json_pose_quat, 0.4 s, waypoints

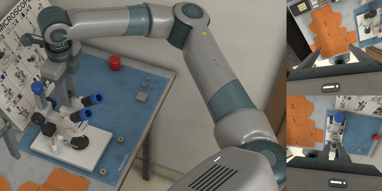R 624 -270 1050, 1 0 -100, 19 -98 0, 30. L 589 32 1092, 0 0 -100, 0 -100 0, 128. Base. Camera 31 258 1969, 35 -54 -77, -84 -55 0
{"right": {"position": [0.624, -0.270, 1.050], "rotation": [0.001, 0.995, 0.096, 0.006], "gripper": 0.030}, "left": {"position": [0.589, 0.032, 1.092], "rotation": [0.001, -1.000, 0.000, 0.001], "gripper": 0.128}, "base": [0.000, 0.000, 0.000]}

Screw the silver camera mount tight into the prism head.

{"right": {"position": [0.624, -0.271, 1.038], "gripper": 0.020}, "left": {"position": [0.588, 0.032, 1.092]}, "base": [0.001, 0.000, 0.001]}
